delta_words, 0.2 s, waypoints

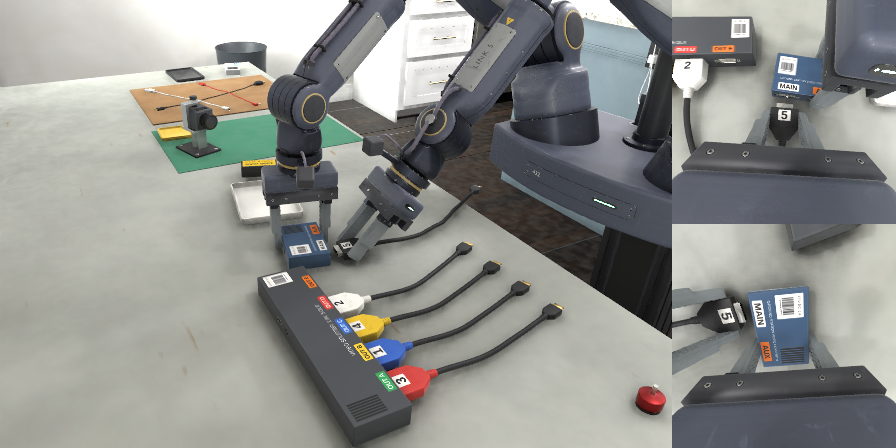R -51 472 793, 0 100 -1, -97 0 -25, 65. L 31 468 766, -60 77 -21, -31 1 95, 39. Camera 488, 1 49 87, 100 -1 0

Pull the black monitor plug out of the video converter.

R right 0 tipaway 0 close 20 L right 2 up 1 away 1 tipaway 0 close 14
